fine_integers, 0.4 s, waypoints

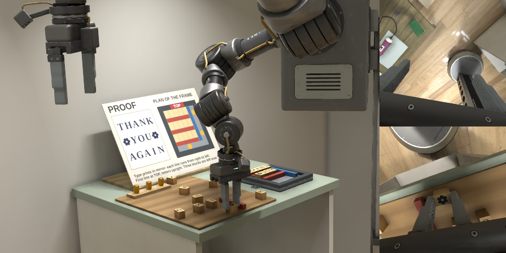R 320 -172 36, 0 0 -100, 62 78 0, 27. L 461 469 456, 0 0 -100, 0 -100 0, 110. Camera -31 1496 621, 26 -94 -21, -97 -26 -4
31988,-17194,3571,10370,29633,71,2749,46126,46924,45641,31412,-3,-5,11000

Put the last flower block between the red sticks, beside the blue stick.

31891,-17125,5269,10372,29626,94,0,46123,46895,45653,31412,-9,-4,11000
